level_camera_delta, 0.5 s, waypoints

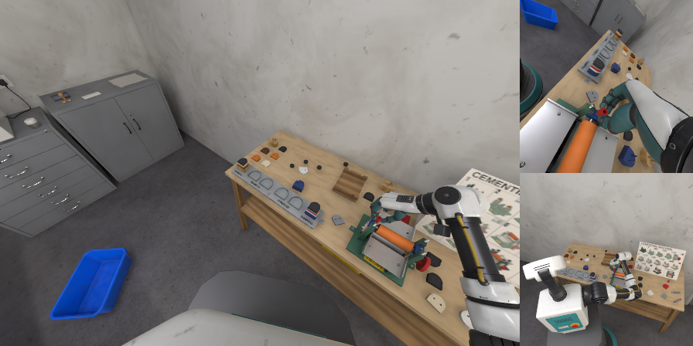R 427 576 291, 0 100 -1, -76 1 65, 9, tips 16 33 124, 23 59 125, 6 55 125, -10 42 56, -22 42 51. Base. Camera 727, 0 75 66, 100 0 0

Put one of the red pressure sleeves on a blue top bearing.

R500505502502500502491t501513496i499493498m500494498r500501500l500500500 B500500500
